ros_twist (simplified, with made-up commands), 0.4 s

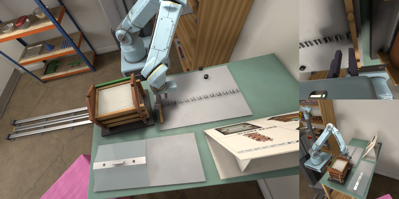R 470 121 64, 0 1 -100, 1 -100 -1, 19. Base. Camera 821 139 650, -51 -11 -86, 11 98 -19

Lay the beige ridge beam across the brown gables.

twist: {linear: {x: 0.000, y: -0.057, z: -0.042}, angular: {x: -0.02, y: 0.02, z: 0.00}}
gripper: {position: 0.019}
cmd_vel: {linear: {x: 0.000, y: 0.000}, angular: {z: 0.000}}
